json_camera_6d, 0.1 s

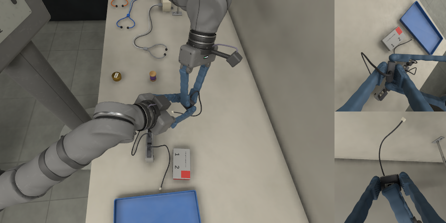R 52 -21 545, 63 -18 76, -61 -72 33, 39. L 64 -35 539, -10 79 60, -74 35 -58, 13. Camera 1499, 4 -46 -89
{"right": {"position": [0.052, -0.021, 0.545], "rotation": [-0.488, 0.667, 0.563, -0.608, -0.722, 0.329], "gripper": 0.039}, "left": {"position": [0.064, -0.035, 0.539], "rotation": [0.668, 0.505, -0.547, -0.737, 0.346, -0.581], "gripper": 0.013}}

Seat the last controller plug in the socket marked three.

{"right": {"position": [0.053, -0.021, 0.546], "rotation": [-0.488, 0.667, 0.562, -0.609, -0.722, 0.329], "gripper": 0.054}, "left": {"position": [0.064, -0.035, 0.539], "rotation": [0.668, 0.504, -0.547, -0.736, 0.345, -0.582], "gripper": 0.000}}
